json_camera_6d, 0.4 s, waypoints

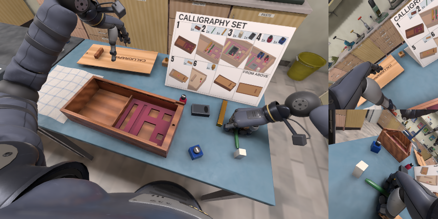R 281 92 560, 0 57 82, -98 -15 11, 12, tips 17 28 106, 18 66 107, 6 43 75, -10 40 66, -21 39 60. L -165 -230 536, 0 57 82, -28 79 -54, 96, tips 15 12 123, 21 -106 124, 4 -106 125, -13 -107 122, -28 -104 102. Base. Head 16 56. Camera 511, 0 -57 -82
{"right": {"position": [0.281, 0.092, 0.560], "rotation": [-0.184, 0.811, -0.556, -0.983, -0.150, 0.107], "gripper": 0.012, "thumb": [0.017, 0.028, 0.106], "index": [0.018, 0.066, 0.107], "middle": [0.006, 0.043, 0.075], "ring": [-0.010, 0.040, 0.066], "little": [-0.021, 0.039, 0.060]}, "left": {"position": [-0.165, -0.230, 0.536], "rotation": [0.959, 0.233, -0.160, -0.282, 0.791, -0.543], "gripper": 0.096, "thumb": [0.015, 0.012, 0.123], "index": [0.021, -0.106, 0.124], "middle": [0.004, -0.106, 0.125], "ring": [-0.013, -0.107, 0.122], "little": [-0.028, -0.104, 0.102]}, "base": [0.000, 0.000, 0.000], "head": [0.287, 0.969]}

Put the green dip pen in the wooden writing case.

{"right": {"position": [0.281, 0.093, 0.562], "rotation": [-0.184, 0.811, -0.555, -0.983, -0.150, 0.107], "gripper": 0.012, "thumb": [0.017, 0.028, 0.106], "index": [0.018, 0.066, 0.107], "middle": [0.006, 0.043, 0.075], "ring": [-0.010, 0.040, 0.067], "little": [-0.021, 0.039, 0.060]}, "left": {"position": [-0.165, -0.230, 0.535], "rotation": [0.959, 0.232, -0.160, -0.282, 0.791, -0.543], "gripper": 0.096, "thumb": [0.015, 0.012, 0.123], "index": [0.021, -0.106, 0.124], "middle": [0.004, -0.106, 0.125], "ring": [-0.013, -0.107, 0.122], "little": [-0.028, -0.104, 0.102]}, "base": [0.000, 0.000, 0.000], "head": [0.287, 0.969]}
